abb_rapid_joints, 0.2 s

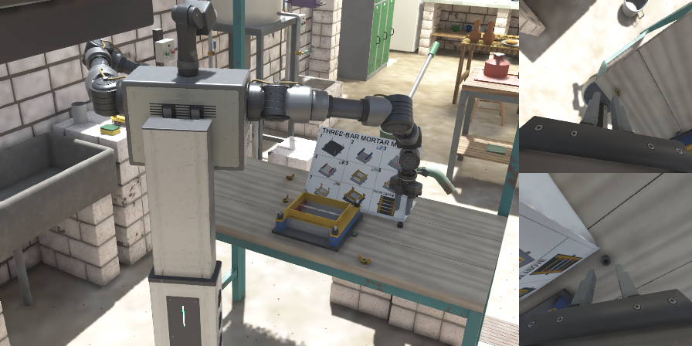R joints 64 84 -105 72 -50 9 -55, 296 -726 934, 0 0 -100, -69 -72 0, 36. L joints 99 28 -115 129 -69 -6 26, 399 199 1073, 0 0 -100, 31 -95 0, 20. Torso joints 916. Base. Camera -1524 -359 1933, 90 8 -43, 10 -100 1
T_ROB_R: MoveAbsJ [64.0,83.7,-105.1,71.5,-49.8,9.3,-54.6], vmax, fine, tool0;
T_ROB_R: g_MoveTo 36.5;
T_ROB_L: MoveAbsJ [99.5,28.4,-114.8,129.1,-69.0,-6.0,25.9], vmax, fine, tool0;
T_ROB_L: g_MoveTo 19.7;
Set_torso [915.8];
Set_base [0.0,0.0,0.0];

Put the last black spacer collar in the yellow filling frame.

T_ROB_R: MoveAbsJ [63.4,83.2,-105.4,71.0,-49.1,9.5,-54.6], vmax, fine, tool0;
T_ROB_L: MoveAbsJ [99.5,28.4,-114.8,128.9,-69.0,-6.0,25.7], vmax, fine, tool0;
